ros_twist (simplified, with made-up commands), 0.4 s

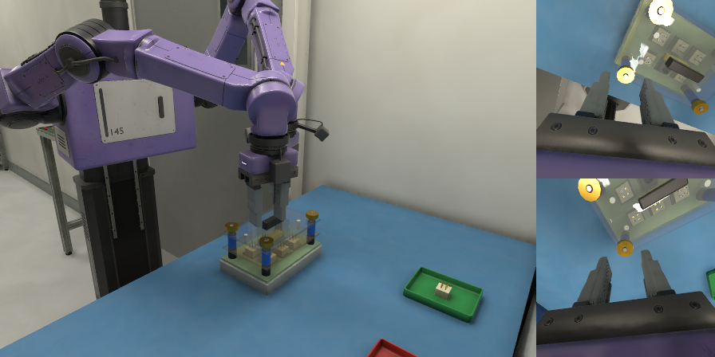R 594 32 160, 0 0 -100, 15 99 0, 42. L 479 172 147, -1 0 -100, 41 -91 0, 42. Base. Camera 1048 -372 457, -70 62 -35, 66 75 1

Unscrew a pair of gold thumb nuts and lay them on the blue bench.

right_twist: {linear: {x: 0.000, y: 0.000, z: -0.027}, angular: {x: 0.00, y: 0.00, z: -1.89}}
right_gripper: {position: 0.042}
left_twist: {linear: {x: 0.000, y: 0.000, z: -0.007}, angular: {x: 0.01, y: -0.01, z: 0.09}}
left_gripper: {position: 0.042}
cmd_vel: {linear: {x: 0.000, y: 0.000}, angular: {z: 0.000}}
